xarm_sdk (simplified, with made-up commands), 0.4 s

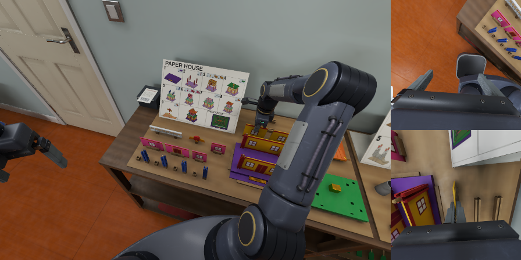R 468 -449 85, 0 0 -100, 83 -55 0, 2. L 324 277 362, 0 0 -100, 0 -100 0, 110. Base. Camera 45 -22 726, 60 -18 -78, -29 -96 0
right.set_servo_cartesian([468.5, -449.3, 85.1, -179.9, 0.0, 56.5])
right.set_gripper_position(16)
left.set_servo_cartesian([324.0, 277.4, 361.9, -180.0, 0.1, 0.0])
left.set_gripper_position(850)
base.move(0.0, 0.0, 0.0)

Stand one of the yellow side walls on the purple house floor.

right.set_servo_cartesian([468.3, -449.1, 124.2, -179.9, 0.0, 56.3])
right.set_gripper_position(0)
left.set_servo_cartesian([323.9, 277.4, 361.9, -180.0, 0.0, 0.0])
